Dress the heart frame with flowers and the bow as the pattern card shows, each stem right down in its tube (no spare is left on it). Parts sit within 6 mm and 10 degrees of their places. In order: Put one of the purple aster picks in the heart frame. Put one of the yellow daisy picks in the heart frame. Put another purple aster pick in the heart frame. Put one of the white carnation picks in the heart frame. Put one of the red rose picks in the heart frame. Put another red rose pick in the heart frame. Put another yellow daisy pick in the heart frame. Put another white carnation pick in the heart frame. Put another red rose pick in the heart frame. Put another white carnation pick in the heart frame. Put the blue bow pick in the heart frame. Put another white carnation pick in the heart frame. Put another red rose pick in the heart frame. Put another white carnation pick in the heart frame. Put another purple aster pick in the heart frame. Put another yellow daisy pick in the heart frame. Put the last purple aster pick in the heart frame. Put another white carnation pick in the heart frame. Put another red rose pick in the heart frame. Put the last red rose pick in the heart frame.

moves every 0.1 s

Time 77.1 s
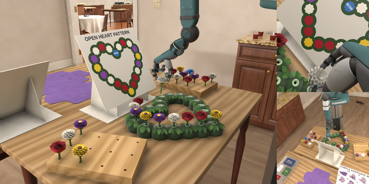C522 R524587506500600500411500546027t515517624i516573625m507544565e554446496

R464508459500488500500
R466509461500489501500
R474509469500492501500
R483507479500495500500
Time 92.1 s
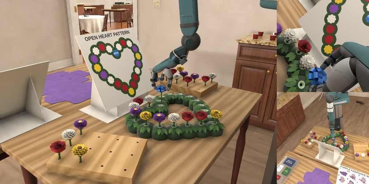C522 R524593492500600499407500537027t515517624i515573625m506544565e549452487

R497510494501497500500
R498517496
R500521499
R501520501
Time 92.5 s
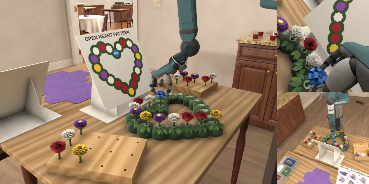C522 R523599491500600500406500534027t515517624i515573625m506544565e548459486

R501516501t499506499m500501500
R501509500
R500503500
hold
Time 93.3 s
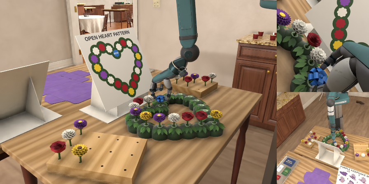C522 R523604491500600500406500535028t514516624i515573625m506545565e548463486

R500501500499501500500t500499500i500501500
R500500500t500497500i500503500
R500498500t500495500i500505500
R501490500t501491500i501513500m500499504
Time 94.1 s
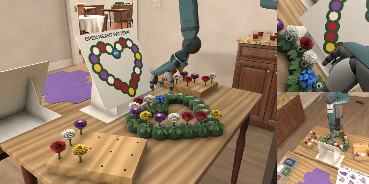C522 R525595494500600500408500538043t515507624i515588625m506544572e549454488

R515487538500510500500i500498500
R518492545500512500500
R518495548500513500500
R518498548500513500500
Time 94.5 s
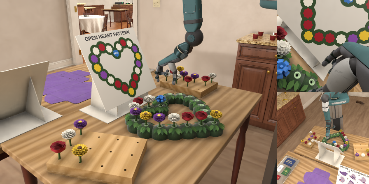C522 R532590511500600500416500553042t515507624i515586625m506544574e556450501

R519499548500512500500
R520500548500512499500
R520500549500512500500
R520500549501511500500
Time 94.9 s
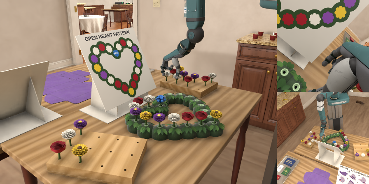C522 R539590532500600499427500568042t515507624i515586625m506544574e565450513

R519500548501511500500
R520501547500510500500
R520501548500510500500
R519503547500509500500
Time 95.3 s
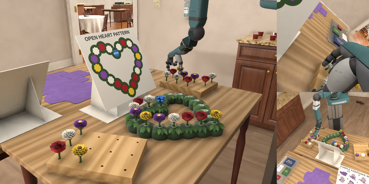C522 R547591552500600499439500579042t515507624i515586625m506544574e575451522

R518505544500508500500
R515507533501506500500
R510508521501504500500
R505505511
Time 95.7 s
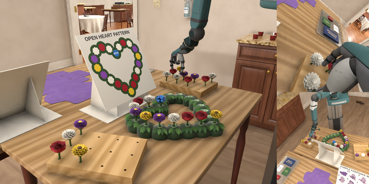C522 R553594567500600500447500585042t515507624i515586625m506544574e582455528

hold
hold
hold
R501509500t500505500i500495500
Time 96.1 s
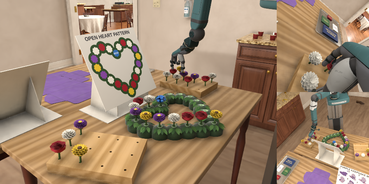C522 R553595568500600500447500585042t515508624i515586625m506544574e582456528

R501518499
R501520499t500505500i500495500
R501516499t500504500i500495500
R500510500t500503500i500495500
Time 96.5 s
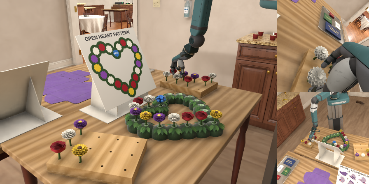C522 R554602567500600500447500585033t515514624i515579625m506544574e582463528

R500505500t500503500i500495500
R500502500t500504500i500495500
Ri500495500
Rt500504500i500495500
Rt501502500i501498500
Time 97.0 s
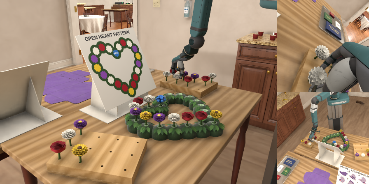C522 R554603567500600500447500585027t515516624i515574626m506544574e582465528

R500498500t501506499i501495499m500500498
R500493500m500500497
R500481500t500506499i500493499m500500497
R499470497m500500497
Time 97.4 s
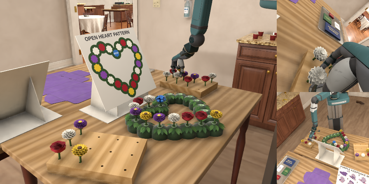C522 R554601567500600500447500585026t515518624i515573625m506544571e582461528

R494472487500497500500m500500497
R488480475500494500500m500500497
R482487463499492500500
R478491456499491500500m500500497
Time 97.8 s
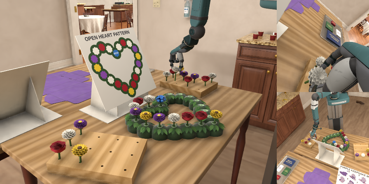C522 R549590557500600500441500581026t515517624i515573625m506544567e578450524

R476494453500489500500
R476497452500488500500
R475498451499488500500
R475500451499488500500
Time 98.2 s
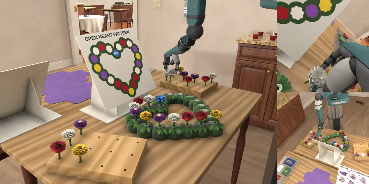C522 R539588537500600501428500569026t515517624i515573625m506544565e567447515

R476502451499488500500
R476503451500488500500
R476505451500488500500
R477506454500488500500
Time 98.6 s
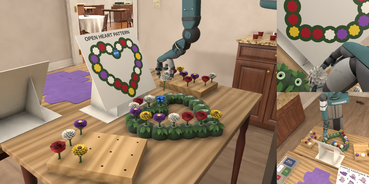C522 R529589516500600500416500555026t515517624i515573625m506544565e557448502

R482507465500491500500
R489507478499495500500
R495505488
R498501495500499501500
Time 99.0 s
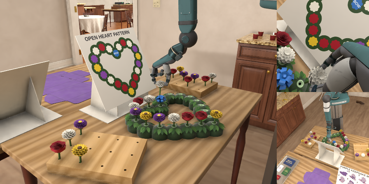C522 R524592506500600500412501547026t515517624i515573625m506544565e553451495

hold
hold
R499505498
R500511496500499500500
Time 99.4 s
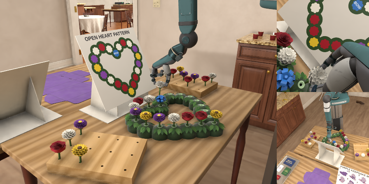C522 R524593505500600500411500546026t515517624i515573625m506544565e552452495

R500517497
R499521499
R499520500
R500516501
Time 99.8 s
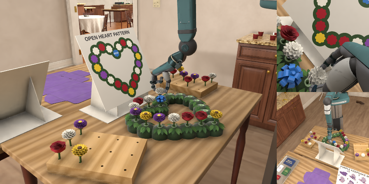C522 R524601505500600500411500545026t515517624i515573625m506544565e551460495

R500509501
hold
hold
R500500500500500500500
Rt500505500i501496499
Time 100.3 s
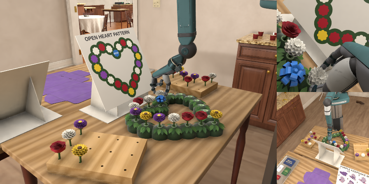C522 R524603505500600500411500545026t515517624i515573625m506544565e551462495

Rt500502500i500498500
R499501500t500499500i500501500
R499500500t500497500i500503500
R500497500t500495500i500505500
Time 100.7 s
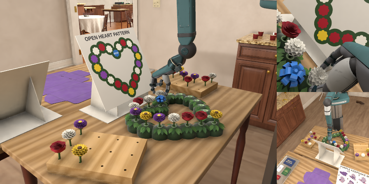C522 R524603505500600500411500545030t515515624i515575625m506544565e551463495

R501489500t500489500i500513500m500500504
R501481502t500493500i500510500m500500506
R503477510500503500500m500500506
R506478520500505500500m500500505
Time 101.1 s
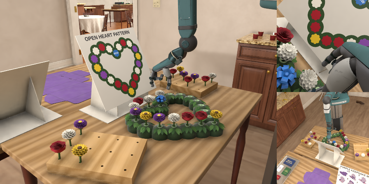C522 R525595508500600500412500548043t515507624i515586626m506543571e552455496

R511483534500508500500
R514488546500511500500t500501500
R516493552499513499500
R517496554500513500500
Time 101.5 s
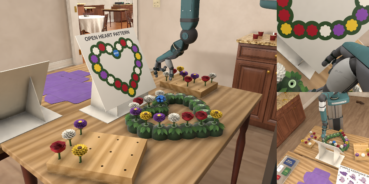C522 R530590527500600499422500562042t515508624i515586626m506543574e560450506

R518499554501512500500
R518500554500511500500
R518500554500511499500
R518500554500510500500
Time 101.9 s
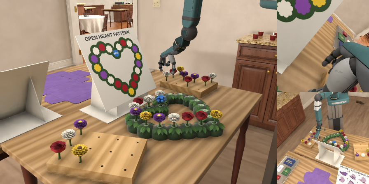C522 R537590550500600499433501575042t515508624i515586626m506543574e570451518

R518500554501510500500
R518499554501510500500
R519500554500509500500
R518501553500508500500
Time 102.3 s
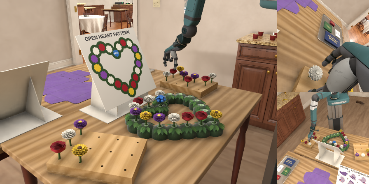C522 R544591573500600499445501583042t515508624i515586626m506543574e579454526

R518503553501508500500
R517506549501507500500
R513507537501505500500
R509508524501503500500
